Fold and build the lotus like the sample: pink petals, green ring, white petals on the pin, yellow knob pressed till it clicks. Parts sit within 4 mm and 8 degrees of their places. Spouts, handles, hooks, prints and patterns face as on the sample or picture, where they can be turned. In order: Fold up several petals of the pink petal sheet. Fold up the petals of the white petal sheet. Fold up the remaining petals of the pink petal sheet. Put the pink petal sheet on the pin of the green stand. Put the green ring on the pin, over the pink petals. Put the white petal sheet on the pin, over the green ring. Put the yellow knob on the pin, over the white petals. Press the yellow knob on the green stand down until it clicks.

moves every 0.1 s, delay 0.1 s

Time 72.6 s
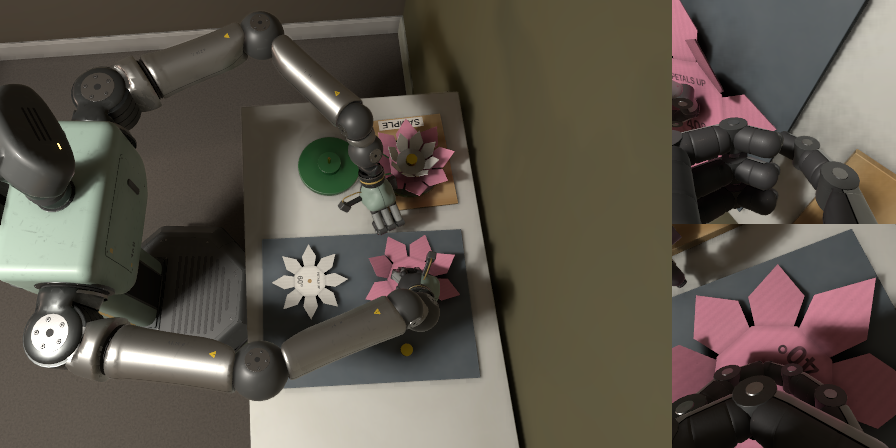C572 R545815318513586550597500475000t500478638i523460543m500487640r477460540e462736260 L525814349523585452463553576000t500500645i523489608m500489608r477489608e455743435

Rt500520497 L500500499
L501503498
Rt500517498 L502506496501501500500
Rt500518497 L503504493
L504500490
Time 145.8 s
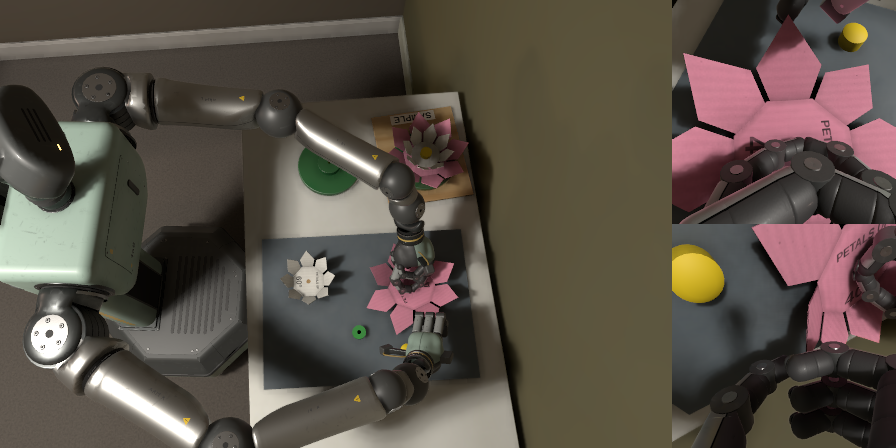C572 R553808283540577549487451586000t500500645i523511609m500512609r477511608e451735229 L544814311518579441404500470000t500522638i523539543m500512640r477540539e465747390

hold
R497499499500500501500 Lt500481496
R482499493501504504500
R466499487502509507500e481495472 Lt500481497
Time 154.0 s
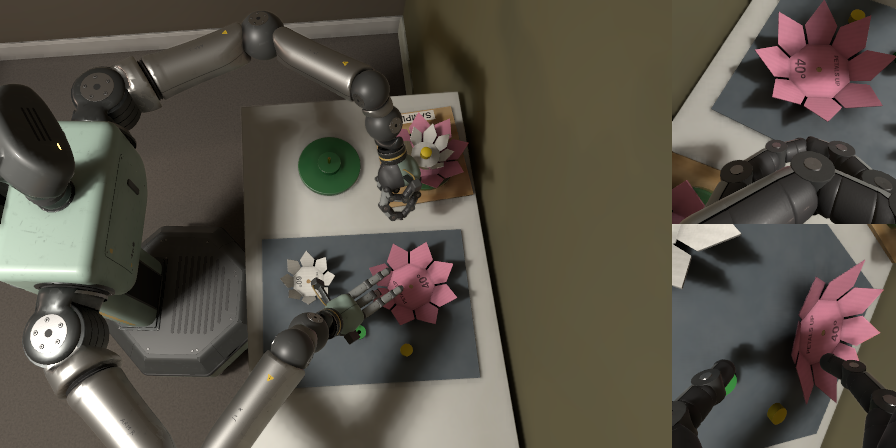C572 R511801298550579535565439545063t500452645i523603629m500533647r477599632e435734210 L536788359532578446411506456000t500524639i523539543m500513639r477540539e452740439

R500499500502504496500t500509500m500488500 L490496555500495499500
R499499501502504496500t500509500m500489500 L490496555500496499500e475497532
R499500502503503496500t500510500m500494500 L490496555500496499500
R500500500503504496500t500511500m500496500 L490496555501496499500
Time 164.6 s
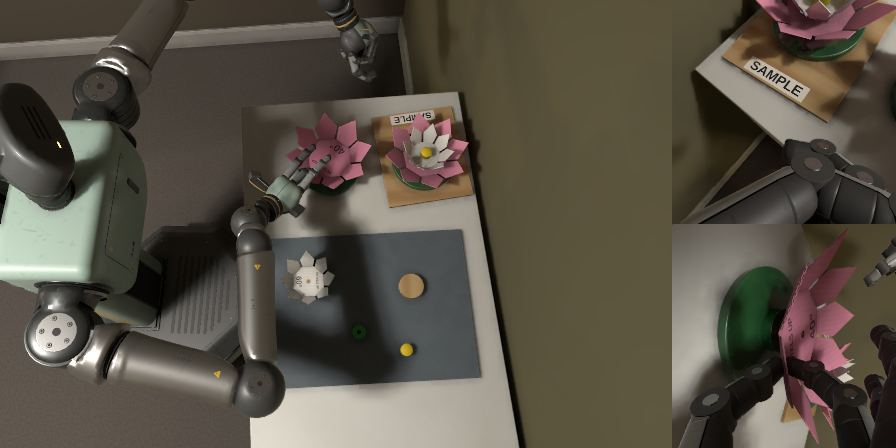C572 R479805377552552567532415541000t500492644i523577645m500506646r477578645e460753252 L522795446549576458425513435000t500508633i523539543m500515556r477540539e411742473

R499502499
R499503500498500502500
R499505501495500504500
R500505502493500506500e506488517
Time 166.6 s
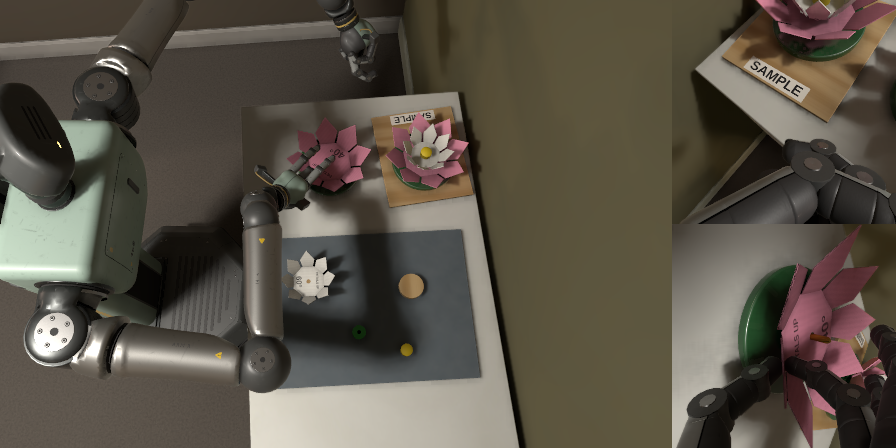C572 R480809378544570557542428555004t500489644i523578645m500510646r477579645e463746263 L522795446549576458425513435000t500508633i523539543m500515556r477540539e411742473

Rt500492500i500517491m500508500r500517491
Rt500495500i500514492m500505500r500516490
Ri500513491m500501500r500512491
Ri500510492r500508493
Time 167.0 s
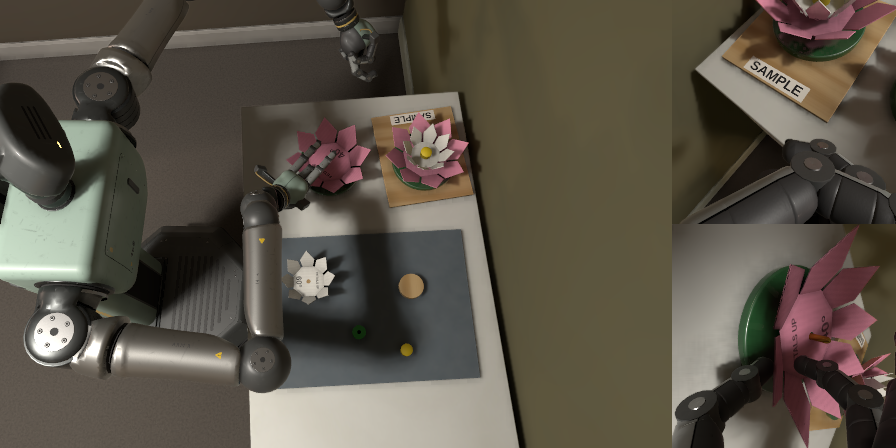C572 R480809378544570557542428555016t500482644i523595635m500516646r477594636e463746263 L522795446549576458425513435000t500508633i523539543m500515556r477540539e411742473

Ri500508493r500509492
Ri500505496
R497497497
R495494494r500504496
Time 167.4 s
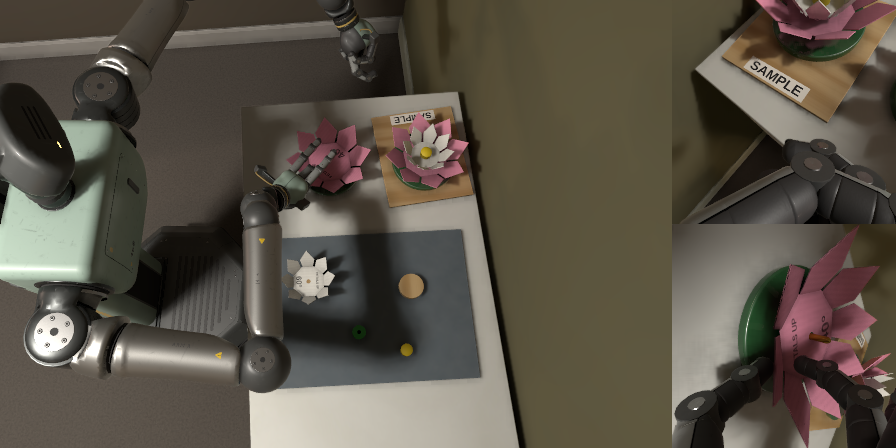C572 R479809377544570557542428555016t500482645i523603629m500516646r477599632e463746262 L522795446549576458425513435000t500508633i523539543m500515556r477540539e411742473

R493490491r500504496
R491488489
R490485487r500504496
R489482486
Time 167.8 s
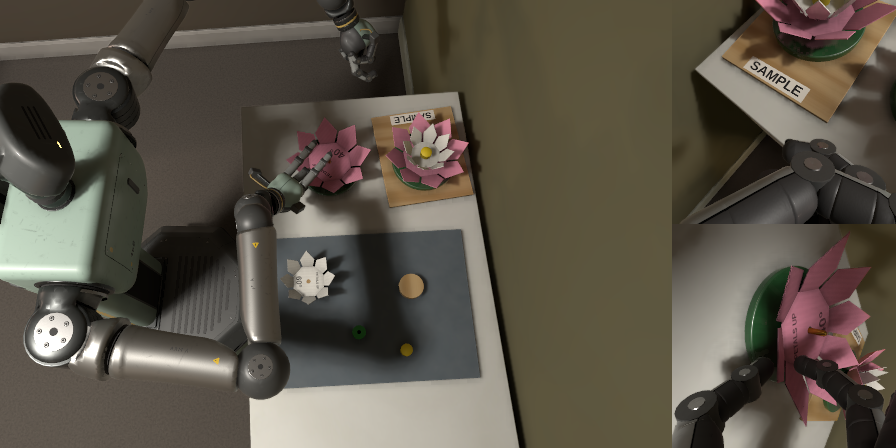C572 R476803372544569557542428555016t500482644i523602629m500516646r477599633e462744259 L522795446549576458425513435000t500508633i523539543m500515556r477540539e411742473

R488478486e499482492
R488474486e497478492
R490473488r500504496
R492474490
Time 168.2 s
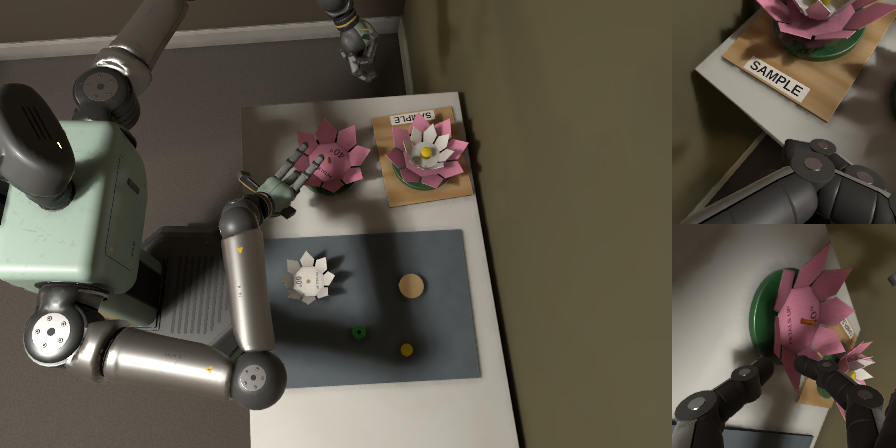C572 R472793367544569557542428555016t500482644i523602629m500516646r477598633e461735255 L522795446549576458425513435000t500508633i523539543m500515556r477540539e411742473

R494480492
R495485495
R497491497r500504496
hold
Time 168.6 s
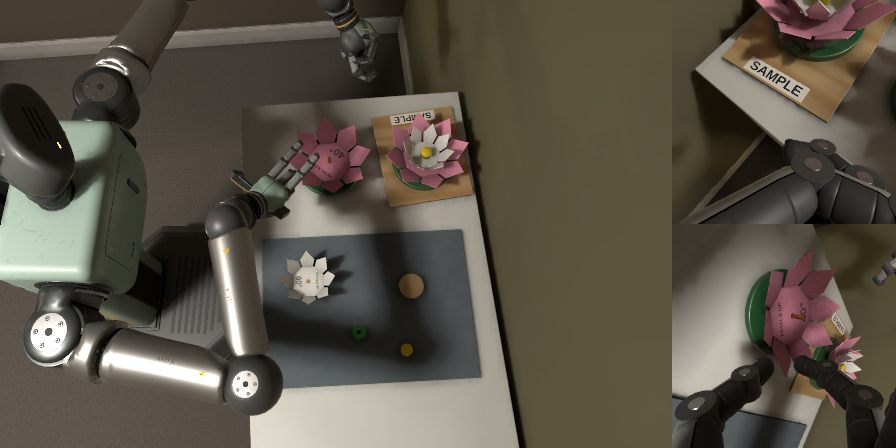C572 R471787366544569557542428555016t500482644i523602629m500516646r477598633e461730254 L522795446549576458425513435000t500508633i523539543m500515556r477540539e411742473

hold
hold
Rr500504496 B500504504
B499516515
B497529528
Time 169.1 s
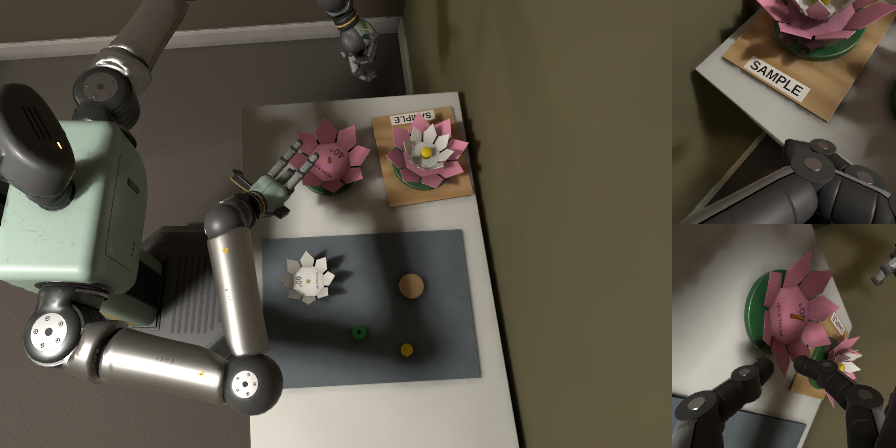C572 R470787369543569558541428555016t500482644i523602629m500516646r477598633e462730258 L520795450550576459426513434000t500508633i523539543m500515556r477540539e409742476

B496536535
Rr500504496 B496533532
B498520519
hold
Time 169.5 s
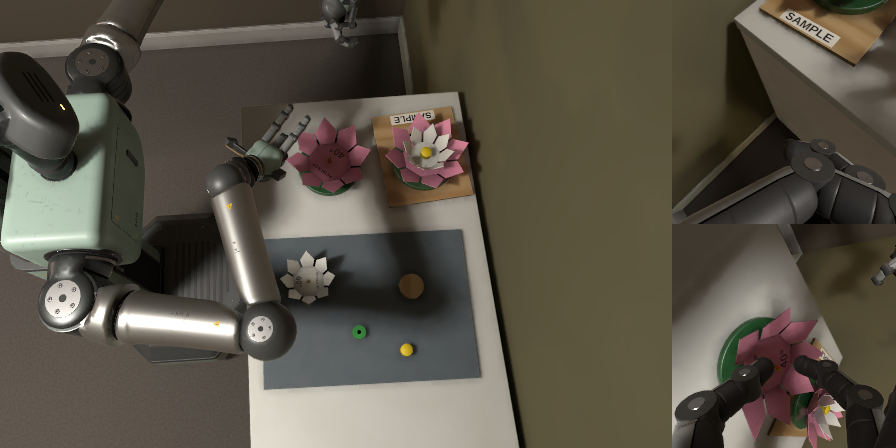C572 R464788395537570561536429560016t500482644i523602629m500516646r477598633e467730281 L507796481554576463433512427000t500508633i523539543m500515556r477540539e394742493

hold
Rr500504496
hold
hold
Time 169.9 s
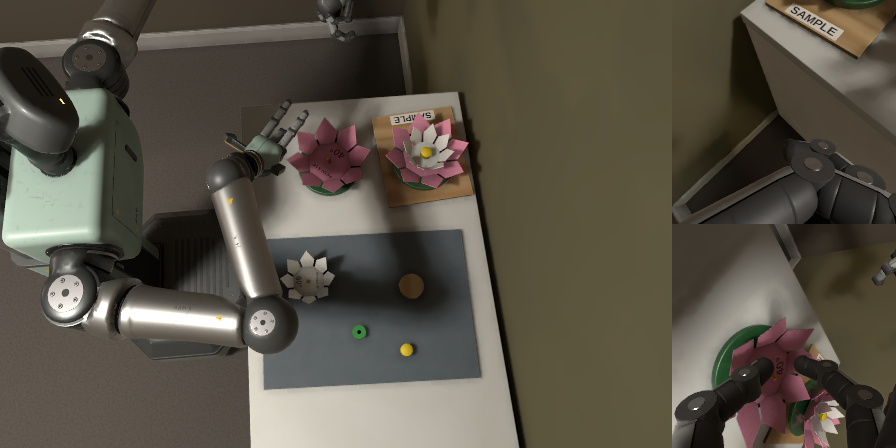C572 R465787390538569562537428559016t500482644i523602629m500516646r477597634e467730279 L508794475553576464432513428000t500508633i523539543m500515556r477540539e395742492

hold
hold
Rr500504497
hold
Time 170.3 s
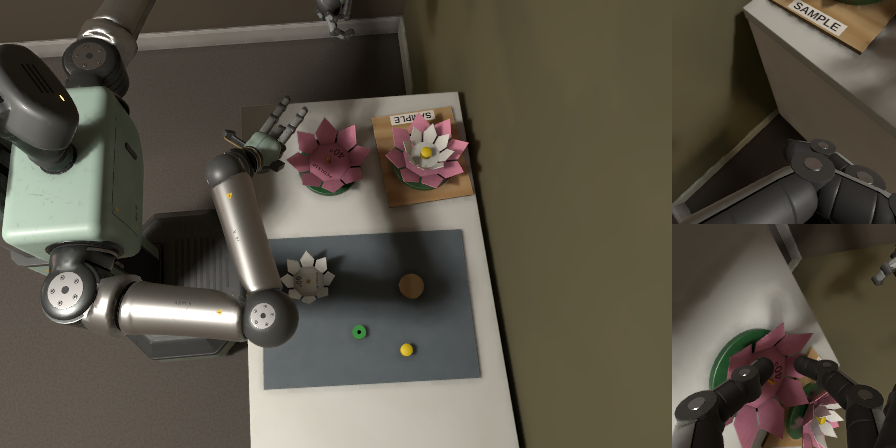C572 R465788392538569561536428559016t500482644i523602629m500516646r477597634e467730280 L508795477553576463432513427000t500508633i523539543m500515556r477540539e395742493

Rr500505495
Rt500496502i500499501m500504502r500502498
Rt500481506i500491507m500519505r500495504
Rt500465506i500481513m500537505r500485510
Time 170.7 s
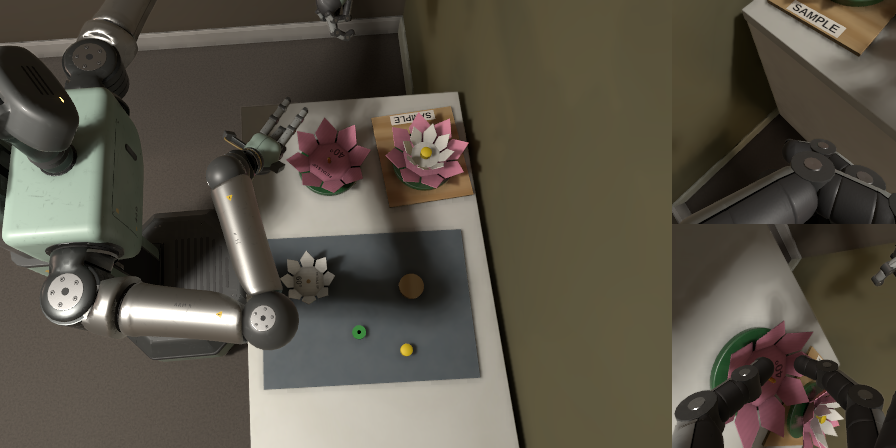C572 R465788392537569561536428559024t500479646i523601631m500520648r477597634e467730280 L508795477553576463432513427000t500508633i523539543m500515556r477540539e395742493

Rt500450500i500479513m500543501r500483510
Rt500454495i500479511m500541496r500482509
Rt500469494m500528494
Rt500483495r500495501
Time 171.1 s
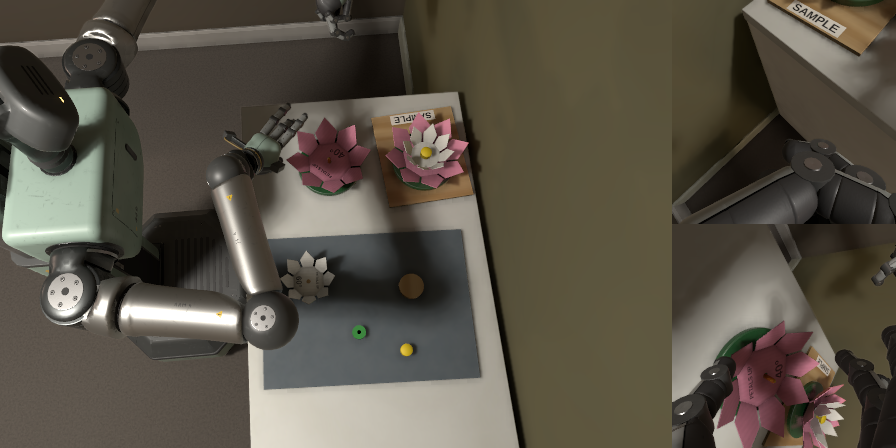C572 R465788392538569561536428559119t500431647i523577645m500568649r477575647e467730280 L508795477553576463432513427000t500508633i523539543m500515556r477540539e395742493

Rr500499499
Rt500498499m500501500r500499500
R500498496t500502499i500495500m500496500r500496500
R502495491499501501500t500506499i500492500m500492500r500493500
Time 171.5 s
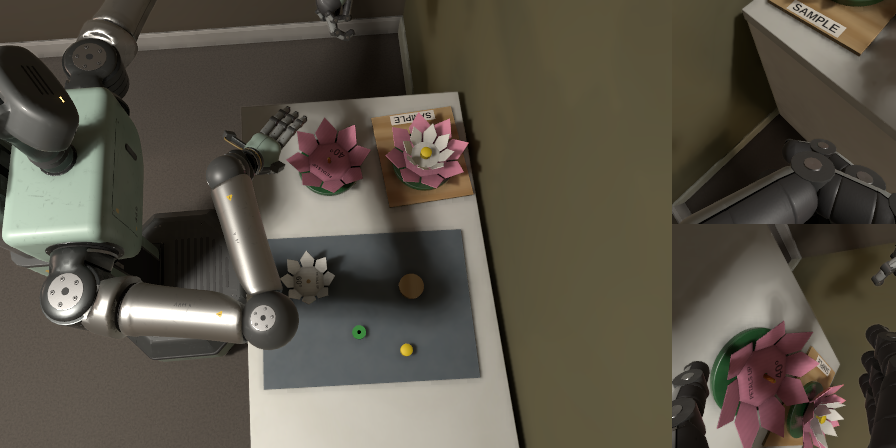C572 R465788392537569561536428559126t500426645i523574646m500574647r477574647e467730279 L508795477553576463432513427000t500508633i523539543m500515556r477540539e395742493

R506493482497501502500t500509500i500490500m500490500r500490500
R510492473496502503500t500511500i500490500m500489500r500489500
R515493463494503505500t500510500i500489500m500489500r500489500
R518495454493503506500t500508500i500489500m500489500r500489500
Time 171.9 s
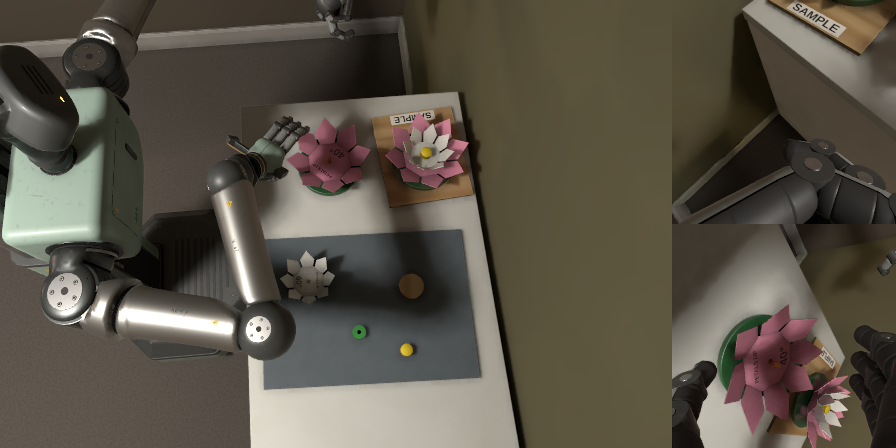C572 R470785381536575556542434562105t500437645i523561647m500560647r477560647e464727270 L508795477553576463432513427000t500508633i523539543m500515556r477540539e395742493

R520499449492504507500t500506500i500488500m500489500r500489500e486493460
R521503448492504507500t500506500i500488500m500489500r500489500
R522506447492504507500t500506500i500488500m500489500r500489500
R521508447492504507500t500508499i500488500m500489500r500489500
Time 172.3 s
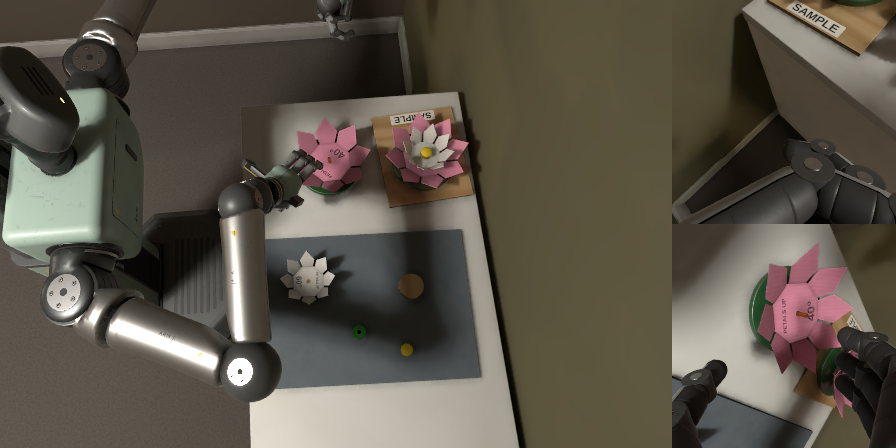C572 R478786361531583546550444566088t500443646i523548647m500548647r477549647e458726253 L508795477553576463432513427000t500508633i523539543m500515556r477540539e395742493

R521509447492504506500t500509499i500488500m500489500r500489500
R521509447491504506500t500510500i500488500m500488500r500489500e485492478
R521508447491504507500t500510500i500495500m500495500r500490500e485485482
R521507448492504507500t500510500i500495500m500495500r500495500e485482485
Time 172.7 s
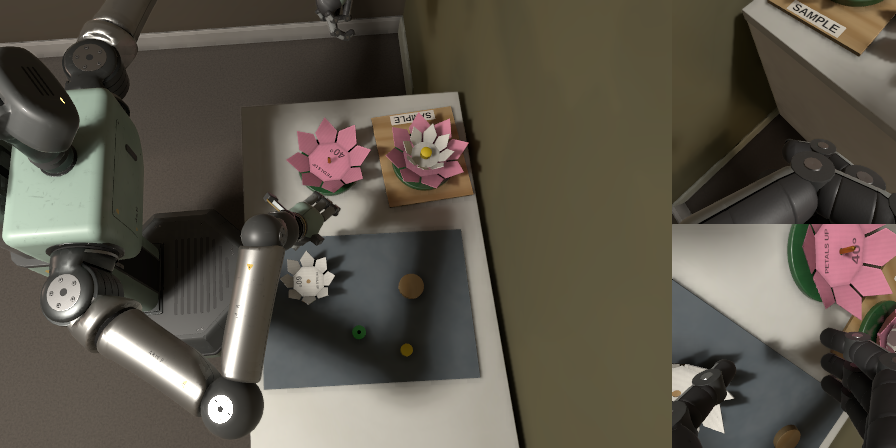C572 R488790336524592532560460569064t500453645i523534647m500535647r477535647e451724242 L508795477553576463432513427000t500508633i523539543m500515556r477540539e395742493

R521509447492504507500t500510500i500497500m500496500r500496500e486483487
R522508446492504506500t500510500e489485492
R521509447492504506500t500501500i500499500m500499500e492485497
R521509448492504506500t500504499i500496499m500496499r500496499e496485502
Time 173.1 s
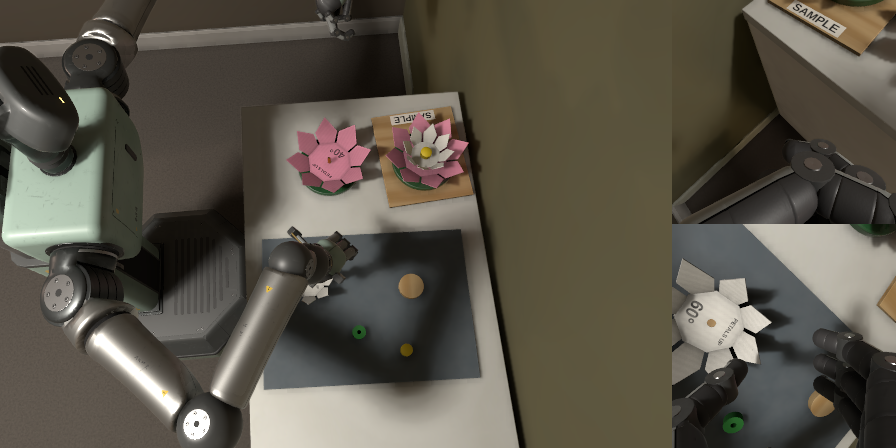C572 R496794315517596522567473569052t500462645i523532647m500532647r477532647e445717237 L508795477553576463432513427000t500508633i523539543m500515556r477540539e395742493

R520512450491504506500t500502500i500499500m500499500r500499500e500486506
R519518453491504507500t500505500e505493509
R516522459493503506500t500503500i500499500m500499500r500499500e508500510
R514522467494503505500t500507499i500497499m500497499r500497499e510506510
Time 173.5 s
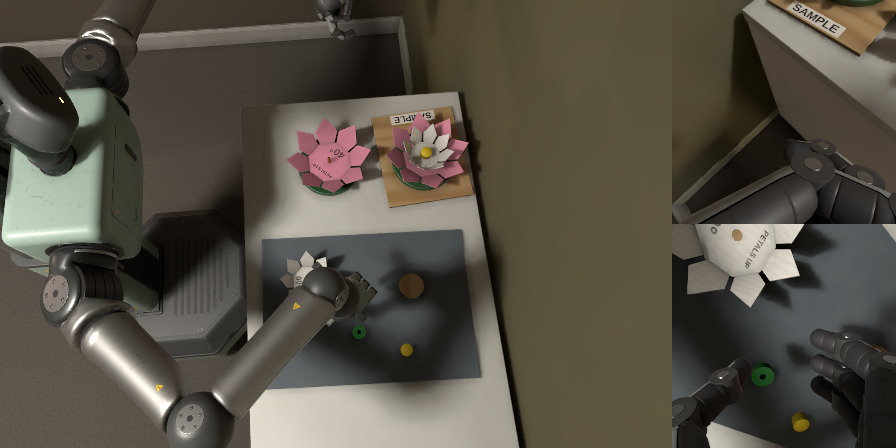C572 R505801294507599509573488568048t500465645i523531647m500531647r477531647e446714240 L508795477553576463432513427000t500508633i523539543m500515556r477540539e395742493

R510519475495503503500t500502500i500501500m500501500r500501500
R505514484496502502500i500501500m500501500r500501500
R502507492
R500502497499500500500r500501500
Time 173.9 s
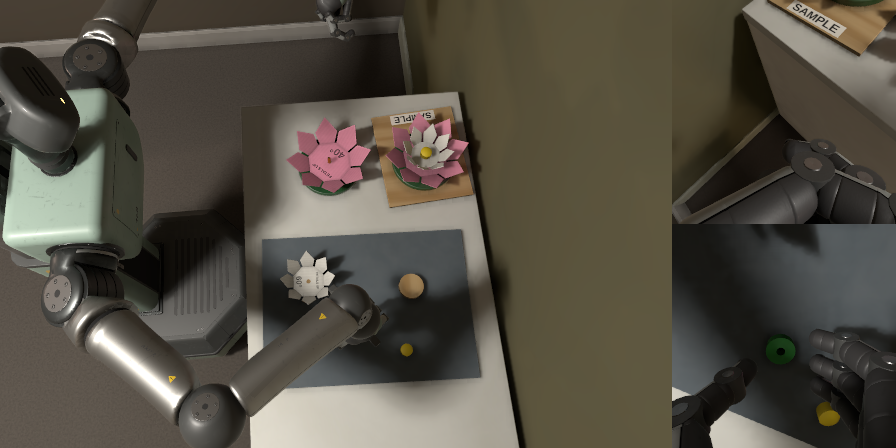C572 R509808285503600503575496566045t500467645i523530646m500530647r477530647e449716242 L508795477553576463432513427000t500508633i523539543m500515556r477540539e395742493

hold
hold
hold
R499502500
R499504500
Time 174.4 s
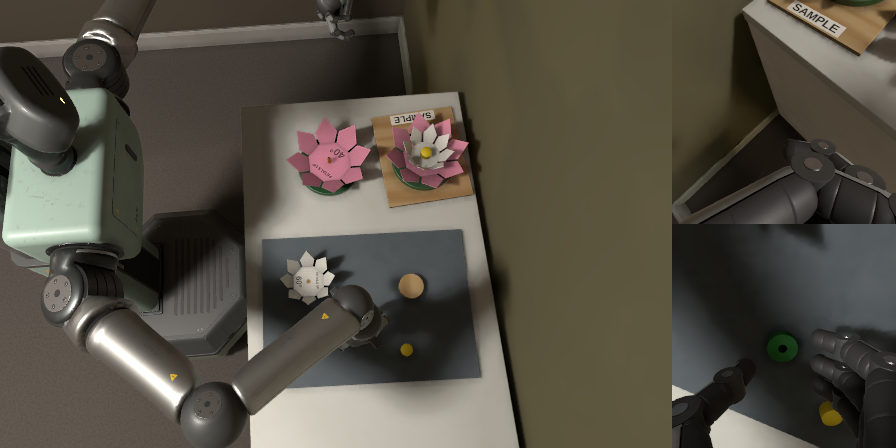C572 R509809285503600502575496566046t500467645i523530646m500530647r477531647e449716242 L508795477553576463432513427000t500508633i523539543m500515556r477540539e395742493

R499506499
R499508499
R499511499
R499512500
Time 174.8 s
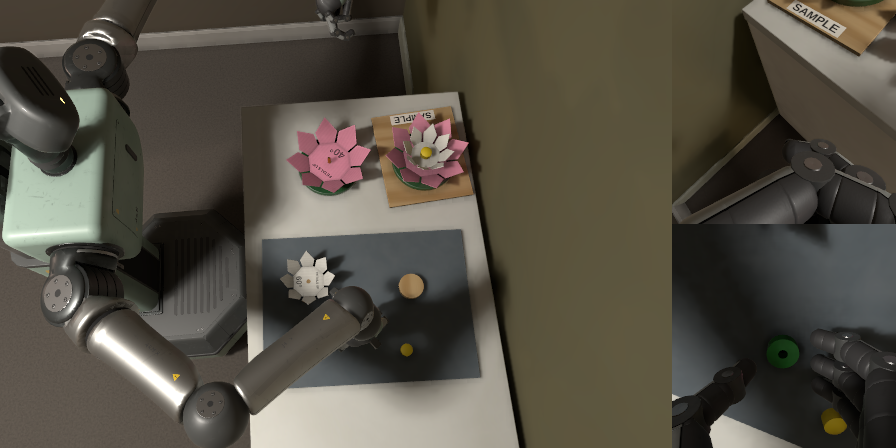C572 R509813285503600502575496566046t500467645i523530646m500530647r477531647e449718242 L508795477553576463432513427000t500508633i523539543m500515556r477540539e395742493

R499510499
R499508499
R499505499
R499503500
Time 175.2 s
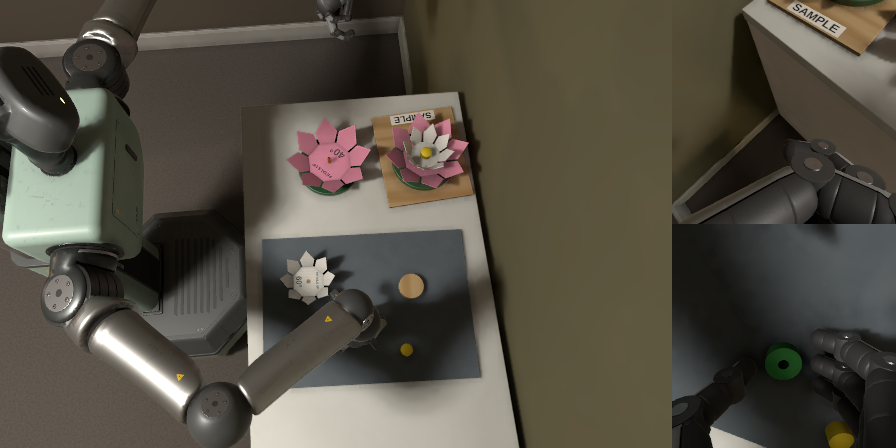C572 R509816285503600502575496566046t500467645i523530646m500530647r477531647e450720242 L508795477553576463432513427000t500508633i523539543m500515556r477540539e395742493

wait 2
Rt500504500i500497500m500497500r500496500
Rt500507500i500494500m500493500r500493500
Rt500510500i500490500m500490500r500490500
Rt500512500i500489500m500488500r500489500
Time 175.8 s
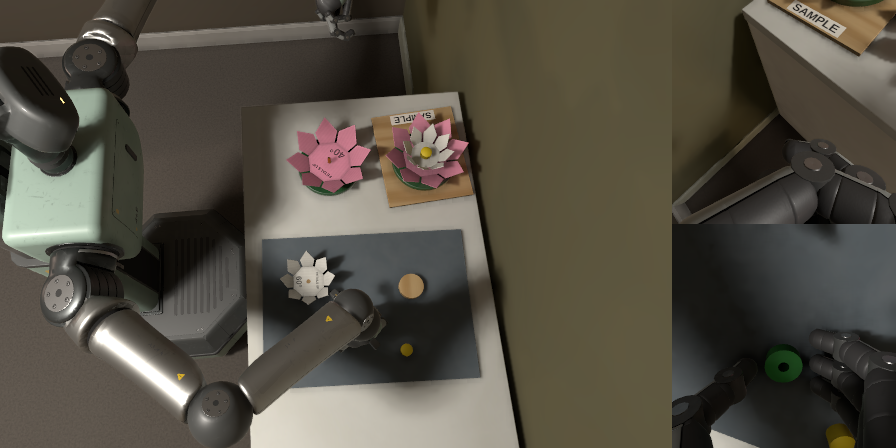C572 R509817285503600502575497566036t500472645i523526646m500525647r477525647e450720242 L508795477553576463432513427000t500508633i523539543m500515556r477540539e395742493

Ri500493500m500493500r500493500
Rt500504499i500499500m500498500r500498500
Rt500506498i500500499m500497499r500499499
Rt500508497i500499499m500495498r500498499
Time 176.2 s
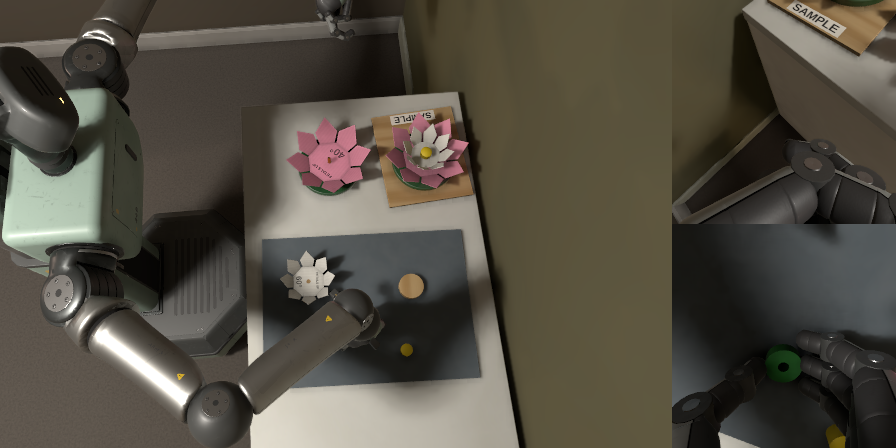C572 R509817285503600502575497566027t500477645i523520646m500521647r477519647e450720242 L508795477553576463432513427000t500508633i523539543m500515556r477540539e395742493

Rt500507497
Rt500508498i500497500m500493498r500497499
Rt500506498m500492498
Rm500491498
